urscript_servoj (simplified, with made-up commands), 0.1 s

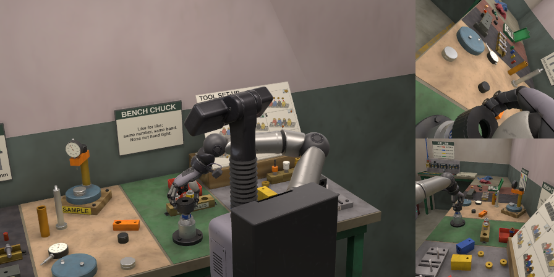R joints 129 55 76 125 114 56 -173, 384 -20 116, 0 0 -100, 47 88 0, 44, tips 13 11 105, 20 68 106, 5 68 105, -8 36 47. Torso joints 633. Base. Camera -962 700 867, 81 -48 -34, -53 -85 -4
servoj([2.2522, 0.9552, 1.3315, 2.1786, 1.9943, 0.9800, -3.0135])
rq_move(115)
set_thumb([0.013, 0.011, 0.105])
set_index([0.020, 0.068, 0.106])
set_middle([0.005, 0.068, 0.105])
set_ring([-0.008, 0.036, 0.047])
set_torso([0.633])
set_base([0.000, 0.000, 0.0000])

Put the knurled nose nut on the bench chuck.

servoj([2.2438, 0.9598, 1.3206, 2.1908, 1.9753, 0.9657, -3.0073])
rq_move(161)
set_thumb([0.015, 0.045, 0.095])
set_index([0.018, 0.050, 0.103])
set_middle([0.005, 0.051, 0.101])
set_base([0.000, 0.000, 0.0001])
